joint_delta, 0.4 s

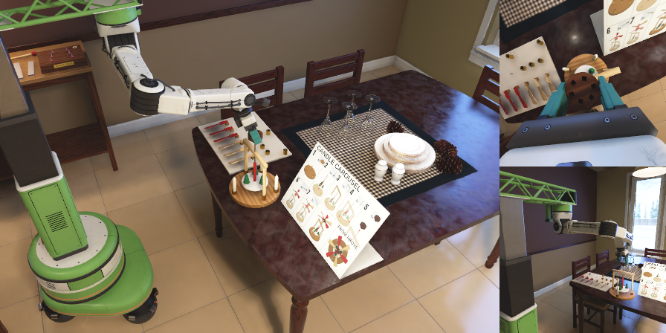R joints 100 90 -105 103 -101 57 20, 688 -348 285, 34 -9 -94, -25 -97 0, 57. Torso joints 555. Base. Camera 30 -1498 1264, 37 67 -65, 88 -48 0

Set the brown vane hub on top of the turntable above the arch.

R500497497499496497500515 B500500500
